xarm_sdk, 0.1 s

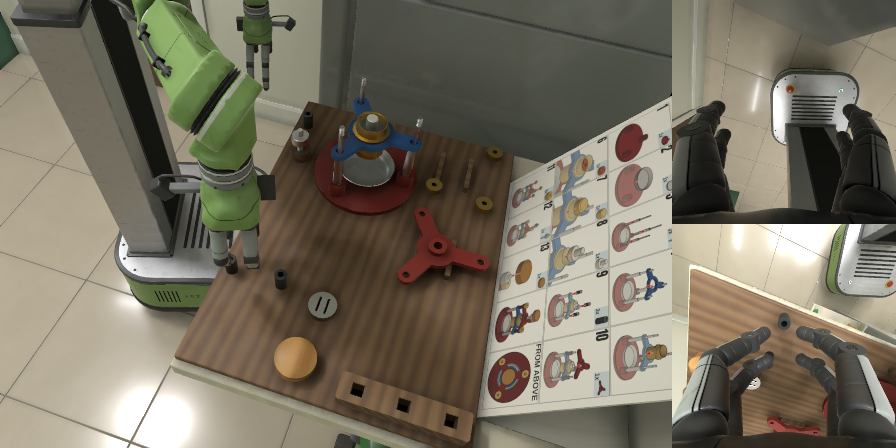R 241 -547 940, 0 0 -100, -7 100 0, 28, tips 19 -22 147, 18 22 147, -18 21 147, -18 -22 146. L 208 160 696, 0 0 -100, 0 -100 0, 126, tips 18 74 147, 18 -74 147, -18 -74 147, -18 74 147. Base. Camera 330 -929 1526, 6 58 -81, 100 -2 6
right.set_servo_cartesian([240.9, -547.3, 940.5, -179.9, -0.1, -176.0])
right.set_gripper_position(186)
right.move_thumb(18.8, -22.0, 146.5)
right.move_index(18.4, 21.6, 146.6)
right.move_middle(-18.4, 21.4, 146.6)
right.move_ring(-18.4, -22.1, 146.4)
left.set_servo_cartesian([207.7, 160.3, 696.1, -180.0, 0.1, 0.0])
left.set_gripper_position(850)
left.move_thumb(18.4, 74.0, 146.6)
left.move_index(18.4, -74.1, 146.5)
left.move_middle(-18.4, -74.0, 146.6)
left.move_ring(-18.4, 74.1, 146.5)
base.move(0.0, 0.0, 0.0)

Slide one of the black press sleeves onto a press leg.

right.set_servo_cartesian([241.4, -546.5, 928.9, -179.9, -0.1, -176.0])
right.set_gripper_position(189)
right.move_thumb(18.9, -21.6, 146.5)
right.move_index(18.4, 22.2, 146.6)
right.move_middle(-18.4, 21.4, 146.7)
right.move_ring(-18.4, -21.4, 146.5)
left.set_servo_cartesian([207.5, 160.4, 696.1, -180.0, 0.1, 0.0])
base.move(0.0, 0.1, 0.0)
